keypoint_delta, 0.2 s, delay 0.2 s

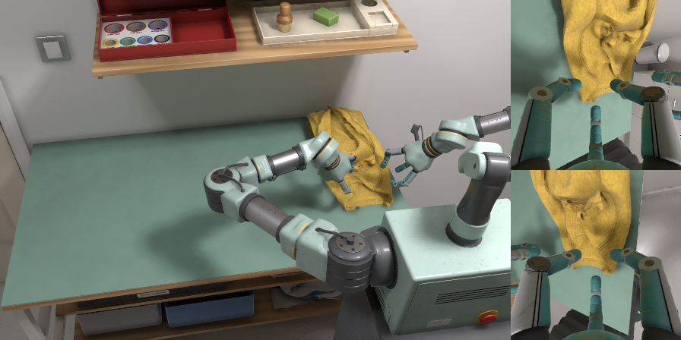R 426 1111 1126, -48 84 25, 77 54 -35, 50, tips 0 -33 147, 28 16 146, -29 17 147. L 273 1111 1098, 39 84 37, 63 -54 56, 50, tips 0 33 147, 29 -16 146, -29 -17 147. Base. Camera 1993, 1 70 71, 100 -1 0

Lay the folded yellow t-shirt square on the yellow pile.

R503517478499504492501501491t500500500i500500500m500500500 L511517480499508488502500494t500500500i499500500m500500500
